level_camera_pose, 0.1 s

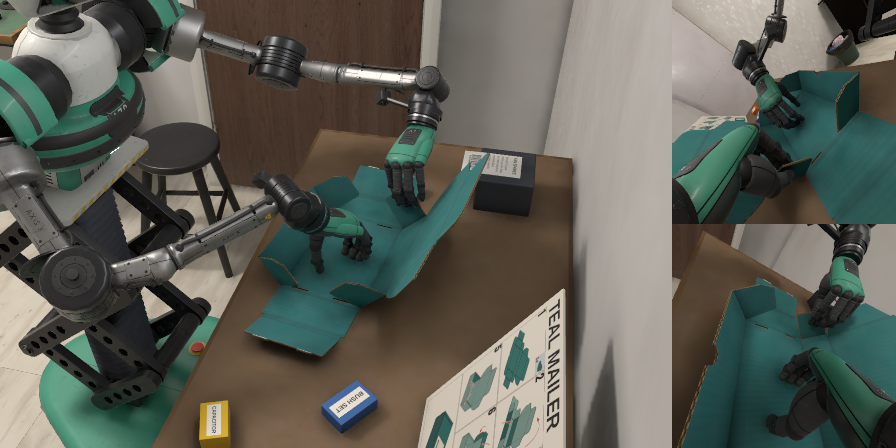R -17 844 952, 0 100 0, 77 0 64, 51, tips 14 10 124, 21 74 125, 4 77 125, -12 80 122, -28 82 109. L 112 795 1061, 7 96 -27, 57 19 80, 0, tips 15 -38 124, 22 -50 125, 4 -52 124, -13 -52 122, -27 -50 109. Base. Camera 861, -1 63 78, 100 2 0
R496711488500600500577500564051t500500500i500500500m500500500r500500500l500500500 L528699515507596473557519580000t500500500i500500500m500500500r500500500l500500500 B500500500

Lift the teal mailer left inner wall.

R495715488499600500577501564049t501504500i501505501m500501500r500499500 L528699515509596473556517581000t504469483i497519490m500507496r501506497l500501500
